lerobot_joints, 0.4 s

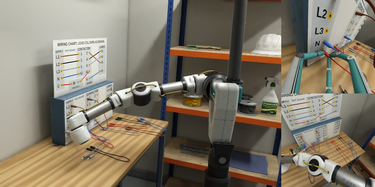R joints 85 -9 -124 29 -130 93 39, 766 -183 912, 37 -86 -35, -92 -30 -23, 14, tips 0 -21 199, 5 8 198, -6 8 199. Torso joints 363. Base. Camera 269 1229 1525, 10 -97 -24, -99 -11 5
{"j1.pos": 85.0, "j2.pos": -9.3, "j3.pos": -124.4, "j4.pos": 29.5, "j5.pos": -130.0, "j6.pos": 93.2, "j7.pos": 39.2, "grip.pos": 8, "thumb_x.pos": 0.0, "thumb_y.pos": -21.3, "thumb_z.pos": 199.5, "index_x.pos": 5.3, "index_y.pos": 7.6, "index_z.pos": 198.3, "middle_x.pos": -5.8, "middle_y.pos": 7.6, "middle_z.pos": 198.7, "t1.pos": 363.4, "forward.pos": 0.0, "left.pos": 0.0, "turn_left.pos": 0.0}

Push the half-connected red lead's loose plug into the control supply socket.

{"j1.pos": 84.1, "j2.pos": -10.2, "j3.pos": -124.3, "j4.pos": 25.8, "j5.pos": -130.8, "j6.pos": 91.3, "j7.pos": 37.4, "grip.pos": 16, "thumb_x.pos": 0.0, "thumb_y.pos": -21.3, "thumb_z.pos": 199.5, "index_x.pos": -11.8, "index_y.pos": -18.1, "index_z.pos": 186.1, "middle_x.pos": 11.2, "middle_y.pos": -17.1, "middle_z.pos": 187.0, "t1.pos": 363.5, "forward.pos": -0.1, "left.pos": 0.0, "turn_left.pos": 0.0}
